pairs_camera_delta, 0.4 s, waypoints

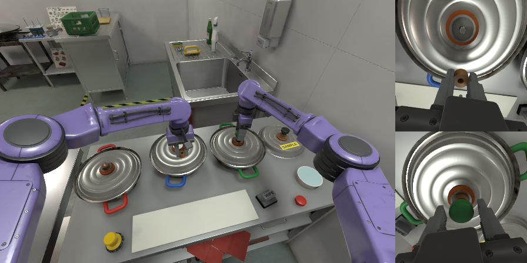R 187 7 751, 0 72 69, 7 -69 72, 54. L -62 83 676, 0 72 69, 98 -14 14, 24. Base. Camera 682, 0 -72 -70

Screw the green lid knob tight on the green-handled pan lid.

R: position x=+0 y=+0 z=+0 rotation rx=+0.3 ry=-44.9 rz=-43.7 | L: position x=-25 y=-62 z=+37 rotation rx=+0.5 ry=+0.0 rz=+0.0 grip=-24 | base forward=+0 left=+0 turn_left=+0.0
